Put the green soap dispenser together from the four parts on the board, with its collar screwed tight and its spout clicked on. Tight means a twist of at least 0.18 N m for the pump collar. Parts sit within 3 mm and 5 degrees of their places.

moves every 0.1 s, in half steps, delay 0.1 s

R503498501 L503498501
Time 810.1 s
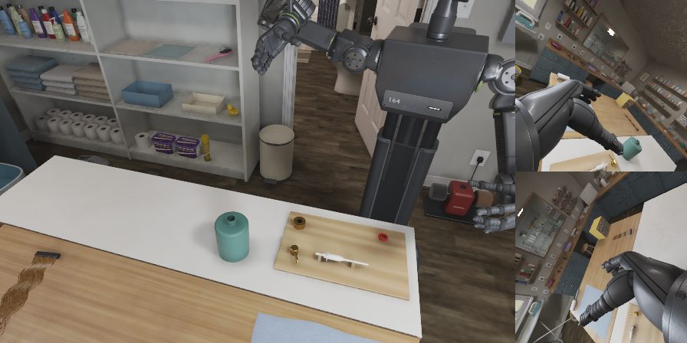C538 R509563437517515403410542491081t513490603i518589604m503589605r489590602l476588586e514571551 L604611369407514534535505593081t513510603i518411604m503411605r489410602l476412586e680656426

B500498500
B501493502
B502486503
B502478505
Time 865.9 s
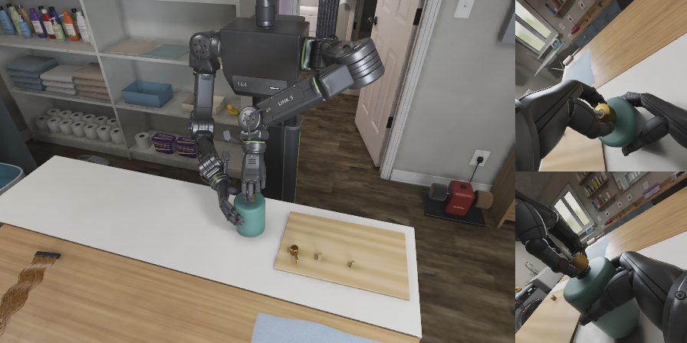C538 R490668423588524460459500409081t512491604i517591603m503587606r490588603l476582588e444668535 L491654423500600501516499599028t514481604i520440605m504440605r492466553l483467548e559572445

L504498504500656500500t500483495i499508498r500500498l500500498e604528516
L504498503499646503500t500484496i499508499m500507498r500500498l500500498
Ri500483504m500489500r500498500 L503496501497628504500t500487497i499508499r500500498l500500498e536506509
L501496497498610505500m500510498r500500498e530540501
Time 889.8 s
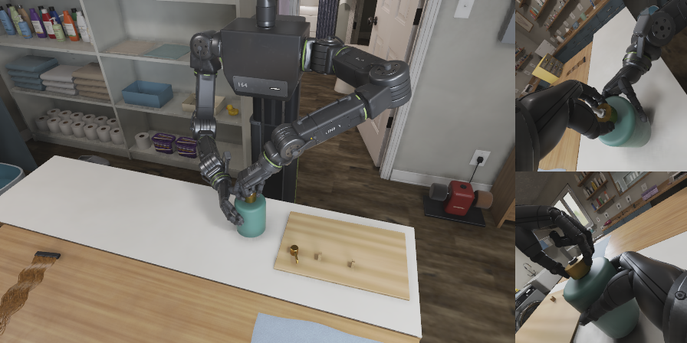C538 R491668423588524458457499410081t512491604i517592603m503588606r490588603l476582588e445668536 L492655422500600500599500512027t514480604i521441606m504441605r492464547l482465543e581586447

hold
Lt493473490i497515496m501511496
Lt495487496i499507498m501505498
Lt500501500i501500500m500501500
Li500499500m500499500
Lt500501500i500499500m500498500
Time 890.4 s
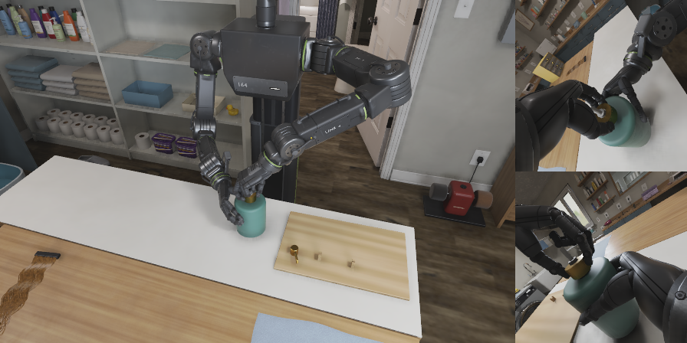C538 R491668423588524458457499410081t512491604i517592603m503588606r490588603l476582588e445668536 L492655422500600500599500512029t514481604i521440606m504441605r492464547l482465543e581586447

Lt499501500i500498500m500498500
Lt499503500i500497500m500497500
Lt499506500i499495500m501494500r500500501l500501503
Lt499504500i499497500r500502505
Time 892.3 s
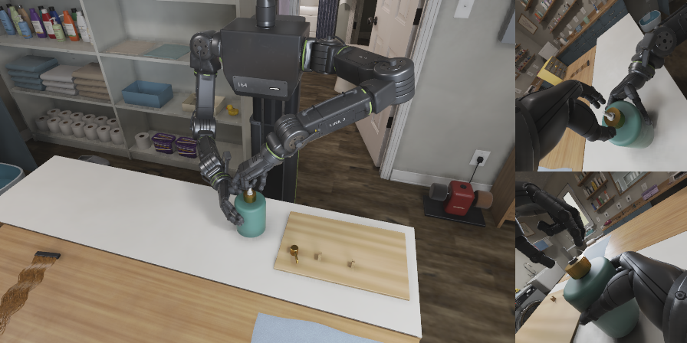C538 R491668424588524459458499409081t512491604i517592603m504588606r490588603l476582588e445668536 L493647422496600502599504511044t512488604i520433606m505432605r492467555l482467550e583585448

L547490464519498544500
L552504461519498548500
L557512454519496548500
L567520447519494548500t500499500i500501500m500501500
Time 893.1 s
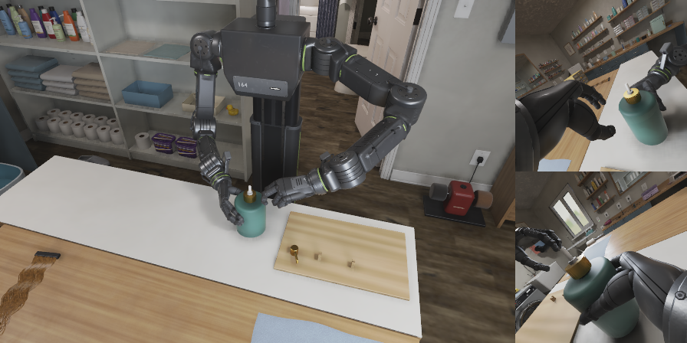C538 R491668424588524459458499409081t512491604i517592603m504588606r490588603l476582588e445668536 L511649407459590516590538520036t513484604i520436605m505435605r492466555l482467549e597605456

L555564453487482455500t500503500i500499500m500500501r500500501l500500501e491476491
L542568464485482452500m500499500e483472484
L528572475485484452500
L515572486485486456500
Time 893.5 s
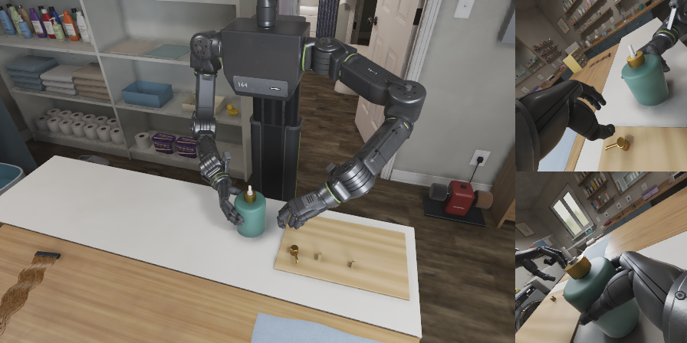C538 R491668424588524459458499409081t512491604i517592603m504588606r490588603l476582588e445668536 L520660398479597507594518527037t513485604i520436605m505436605r492466556l482467550e597603455

L505562493489488463500
L501546497491490473500
L498530501494494483500
hold
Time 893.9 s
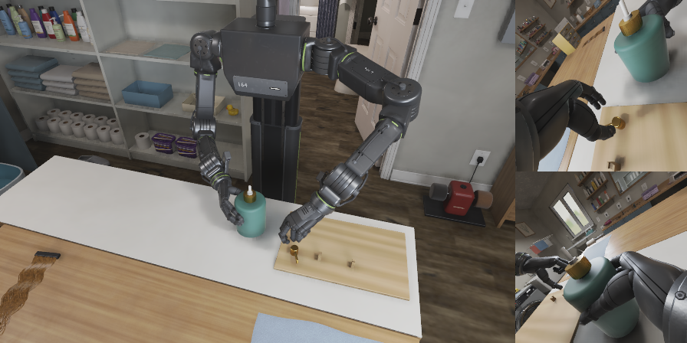C538 R491668424588524459458499409081t512491604i517592603m504588606r490588603l476582588e445668536 L522670397497600501594502533038t513486604i520435605m505435605r492466556l482467550e593601453

hold
hold
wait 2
L499500503
L499516503t500498500
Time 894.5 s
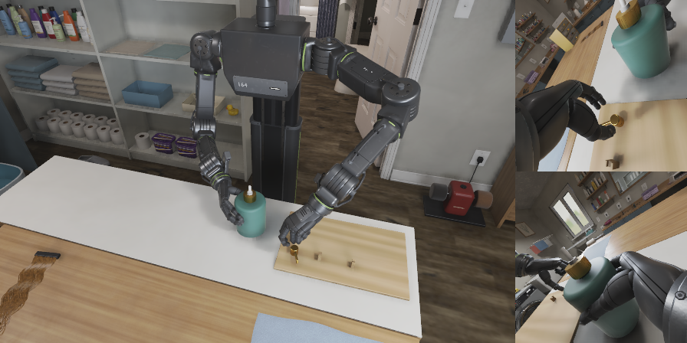C538 R491668424588524459458499409081t512491604i517592603m504588606r490588603l476582588e445668536 L522671397500600500594500534038t513486604i520435605m505435605r492466556l482467550e592600452

L499532503t500494500i500503500m500503500r500500499l500500499
L496544502t500499500i500500501m500501500r499500500
L498544501t500496500i500503500m500503500r500500499
L498542501t500501500i500501500m500501500r500500501
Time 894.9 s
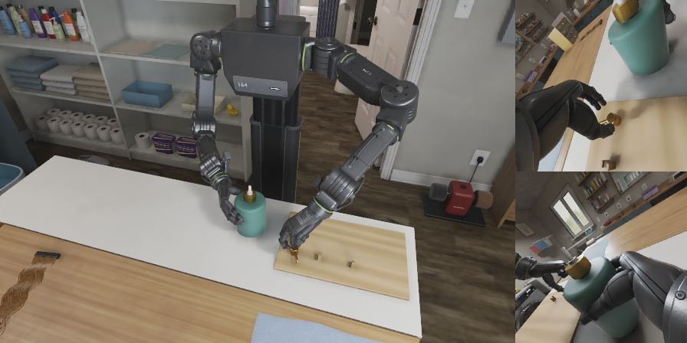C538 R491668424588524459458499409081t512491604i517592603m504588606r490588603l476582588e445668536 L522675397500600500594500534034t513483604i520437605m505437605r492466555l482467550e591602452

L499534503t500497500i500503499m500502500r500500499
L497522504499500498500t500501500i500501500m500500501r500500501l500500501
L499512503m500500501
Li500499500m500499500
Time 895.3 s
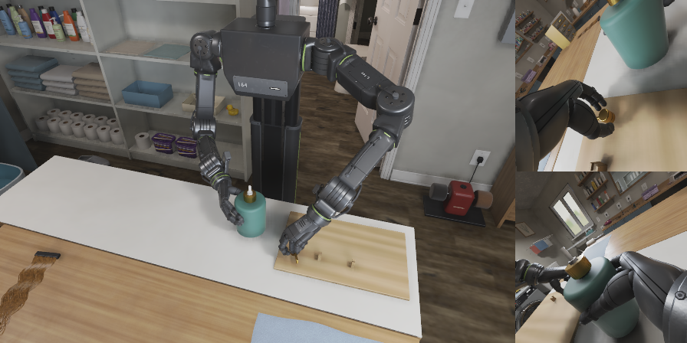C538 R491668424588524459458499409081t512491604i517592603m504588606r490588603l476582588e445668536 L522681396500600500594500533031t513482604i520439605m505438605r492466555l482467550e590606452

Lt500498500i500502500m500504499
L499498503t500492500i500508500m500509499
Lt500489500i500512500m500512500
Lt500490500i500511500m500510500
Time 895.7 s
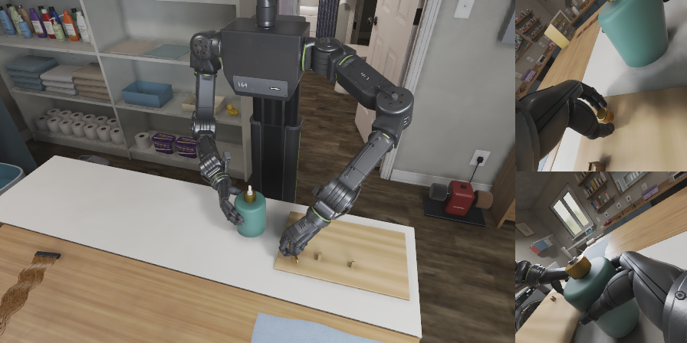C538 R491668424588524459458499409081t512491604i517592603m504588606r490588603l476582588e445668536 L522682396500600500594500534027t513480604i520441605m505442605r492466556l482467550e589606452

Lt500499500i500506500m500499500r500500499
Lt500498499i499501499m500501499l501500499
Lt501492497i499502498m500503497r500500498l501500498
Lt501489497i499503498m500506498r500500497
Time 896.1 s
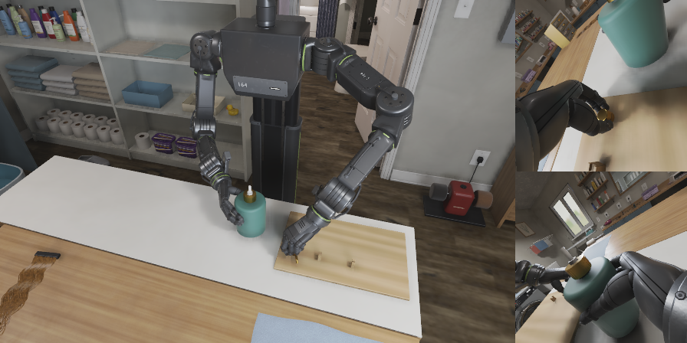C538 R491668424588524459458499409081t512491604i517592603m504588606r490588603l476582588e445668536 L522682396500600500594500534018t513477605i520448606m505446605r492466555l482467550e590606452

Lt501492498m500504499l501500498
Lr500500498l500500498
Li499504499m499504499r500500498l500500498
Lt500492498m499505498r500500498l500500498
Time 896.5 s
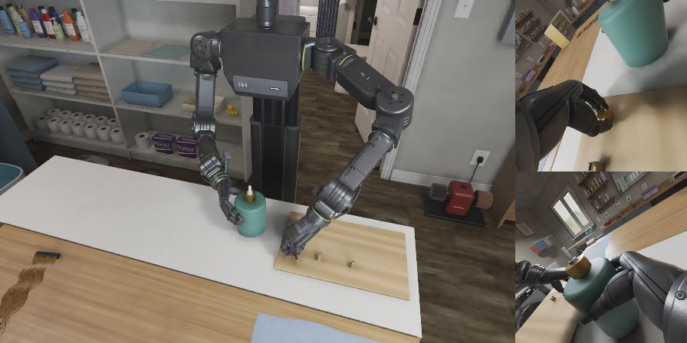C538 R491668424588524459458499409081t512491604i517592603m504588606r490588603l476582588e445668536 L522682396500600500594500534016t513476604i520447605m506447605r492466553l483467548e590606452

Lr500500498
Li500505499r500500498l500499498
Lt501491498r500500498
Lr500500498l500499498
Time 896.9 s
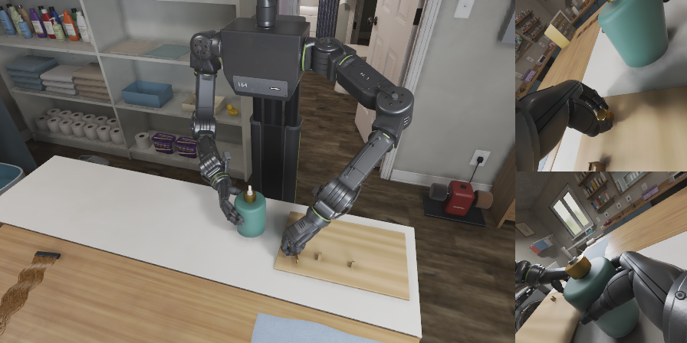C538 R491668424588524459458499409081t512491604i517592603m504588606r490588603l476582588e445668536 L522682396500600500594500534016t513476604i520447605m505447605r492466550l482467545e590606452

Lr500499498
L499494503t501490497e496492496
L499476503501500502500l500499499
L497450504500498504500r499499499
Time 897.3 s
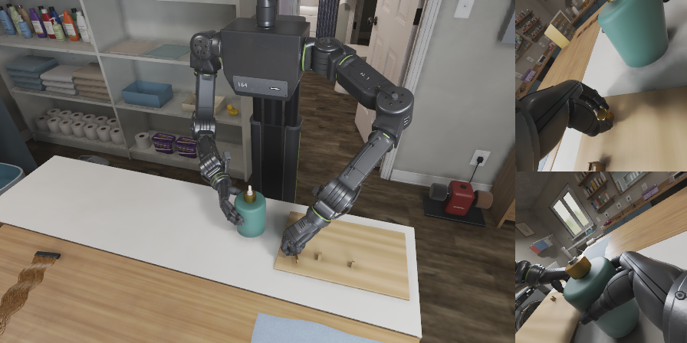C538 R491668424588524459458499409081t512491604i517592603m504588606r490588603l476582588e445668536 L522682396500600500594500534016t513476604i520448605m505447605r492466548l482466544e590606452

L496420506502496517500i499505498m500505498
L495400509503494528500t500490497
L495386512504492540500t501489497i499506498r500499499
L493380512505490547500e552490532
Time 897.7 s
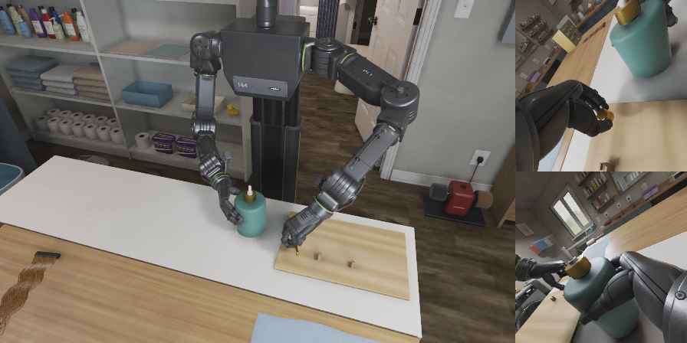C538 R491668424588524459458499409081t512491604i517592603m504588606r490588603l476582588e445668536 L521672397494600500593506535015t513476604i520448605m505447605r491465547l482465543e594602453

L492378515507488550500e551494535
L488380517506488553500e545494533
Rt501533503i501488504m499488501r499494502 L476390528506488553500e541504533
L461404539507488550500e536508531
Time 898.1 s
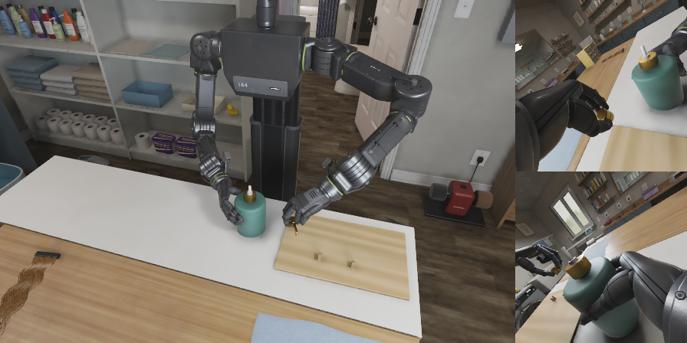C538 R491668424588524459458499409081t512491604i517592603m504588606r490588603l476582588e445668535 L519654399469595502587527541015t513476604i521448605m505447605r491464547l482465543e602600459

L444424554506484530500e521480516
L431440563507480510500
L426458563505478488500
L433472558507478474500e452366470
